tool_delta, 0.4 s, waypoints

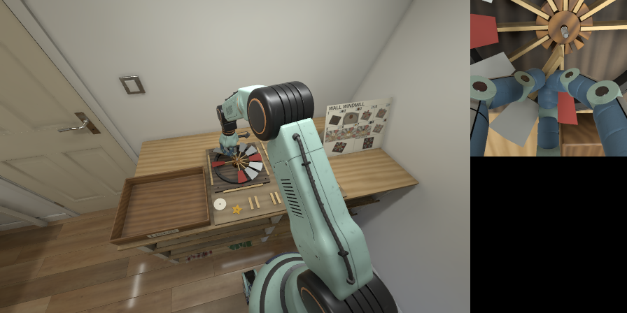R -28 622 541, 1 100 0, -34 0 -94, 0, tips 0 -12 145, 5 2 146, -5 2 146. Base. Head -12 50. Camera 1561, 0 77 64, 100 0 0

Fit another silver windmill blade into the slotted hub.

R495501516500499496530t500522486i470484473m531483472 B500500500 E501500
